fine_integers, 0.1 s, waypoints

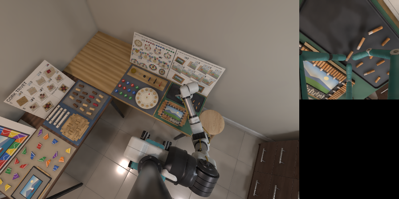R 546 -93 6, 0 0 -100, 13 -99 0, 19, tips 0 -15 168, 14 7 168, -14 8 167. Camera 28 17 1179, 33 15 -93, 39 -92 0
54586,-9309,576,31317,1983,-24,1856,0,-1540,16761,1388,746,16767,-1373,797,16745

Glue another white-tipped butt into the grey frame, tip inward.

54650,-9540,1,31315,2069,5,1885,0,-1556,16769,1363,727,16774,-1355,768,16755
